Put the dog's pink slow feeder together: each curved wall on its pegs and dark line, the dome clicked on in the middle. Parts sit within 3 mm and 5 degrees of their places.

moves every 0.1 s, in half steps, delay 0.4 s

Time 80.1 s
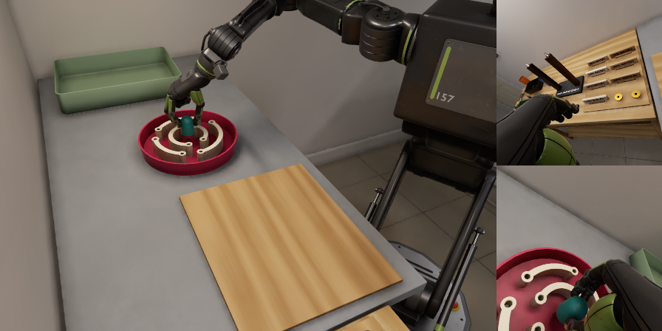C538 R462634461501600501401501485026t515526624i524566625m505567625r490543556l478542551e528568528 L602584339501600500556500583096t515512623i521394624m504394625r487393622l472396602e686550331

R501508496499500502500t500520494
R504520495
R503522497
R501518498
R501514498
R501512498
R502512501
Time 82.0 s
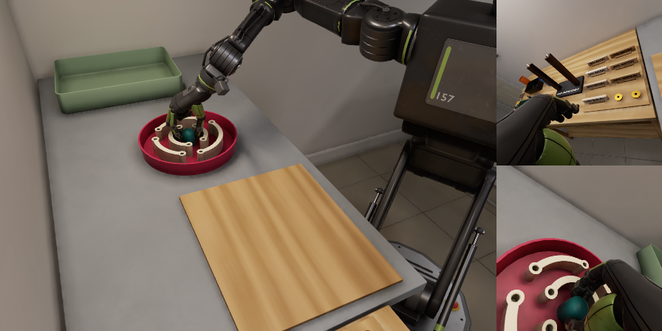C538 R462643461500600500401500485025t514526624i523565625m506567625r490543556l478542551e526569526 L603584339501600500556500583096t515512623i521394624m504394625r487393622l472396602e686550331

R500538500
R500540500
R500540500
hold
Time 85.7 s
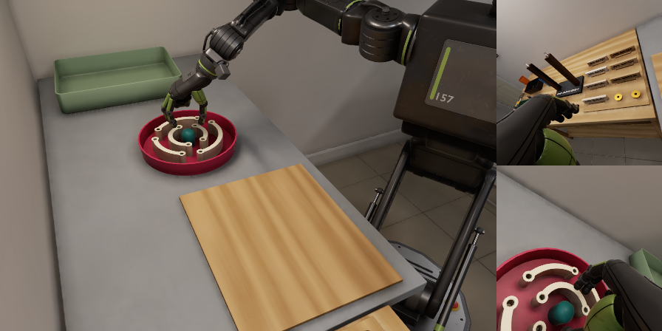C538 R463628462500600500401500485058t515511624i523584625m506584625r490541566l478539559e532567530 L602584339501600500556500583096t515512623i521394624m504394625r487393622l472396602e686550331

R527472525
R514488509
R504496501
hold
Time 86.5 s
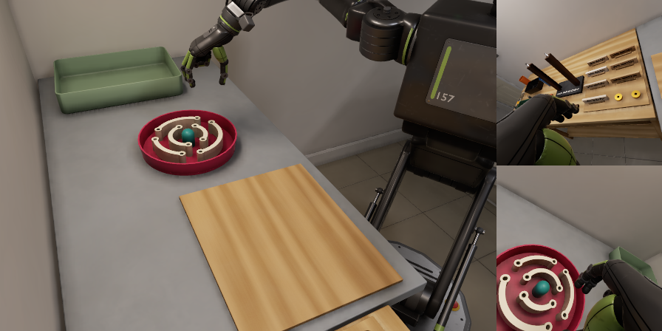C538 R475611473500600500401500485060t515510625i523584625m506584625r490541566l478539559e547564538 L602584339501600500556500583096t515512623i521394624m504394625r487393622l472396602e686550331

hold
hold
hold
hold
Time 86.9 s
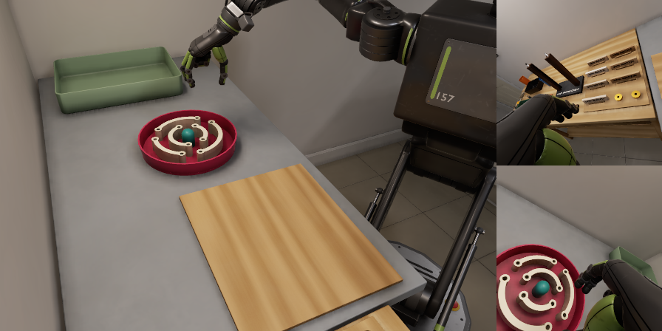C538 R475611473500600500401500485060t515510625i523584625m506584625r490541566l478539559e547564538 L602584339501600500556500583096t515512623i521394624m504394625r487393622l472396602e686550331

hold
hold
hold
hold
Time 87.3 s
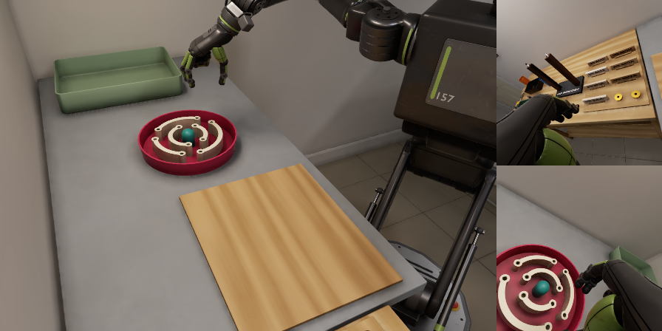C538 R475611473500600500401500485060t515510625i523584625m506584625r490541566l478539559e547564538 L602584339501600500556500583096t515512623i521394624m504394625r487393622l472396602e686550331

done
